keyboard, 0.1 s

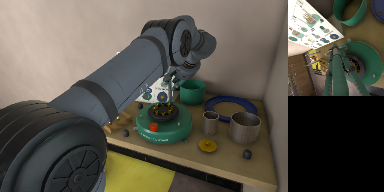R 95 343 752, -24 72 65, 94 34 -3, 33. Base. Camera 523, -5 46 88, 99 11 0

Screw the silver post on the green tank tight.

> r1 q1
